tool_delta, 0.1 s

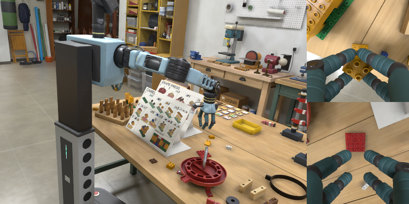R 321 545 1250, 0 100 0, -26 0 97, 16, tips 19 -16 131, 19 16 131, -19 16 131, -19 -17 131. L -247 578 1936, 0 100 -1, -43 -1 -90, 0, tips 19 6 130, 19 -10 130, -19 -15 129, -19 14 128. Base. Camera 1501, 2 33 94, 100 -7 0

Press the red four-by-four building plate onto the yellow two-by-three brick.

R508493555500500500501t500500500i500500500m500501500r500500500 L579472505500500495500t498492496i502514493m502515493r502486493 B500500500
